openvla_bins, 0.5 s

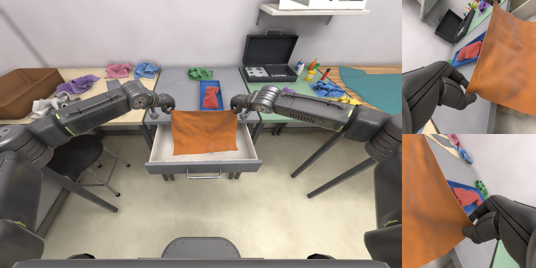R 152 -101 645, 0 44 90, -51 -77 37, 0, tips 12 35 102, 15 45 104, 6 38 53, -9 36 47, -18 35 43. L -140 -100 644, 0 44 90, -70 64 -32, 0, tips 12 -34 103, 15 -44 103, 5 -38 53, -8 -36 47, -18 -35 43. Base. Head 0 49. Camera 1268, 0 -66 -75

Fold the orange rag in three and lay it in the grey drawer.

129 130 128 128 128 128 0 128 128 128 128 128 128 128 128 128 128 128 128 128 128 128 128 122 128 128 128 128 0 128 128 128 128 128 128 128 128 128 128 128 128 128 128 128 128 128 128 128 128
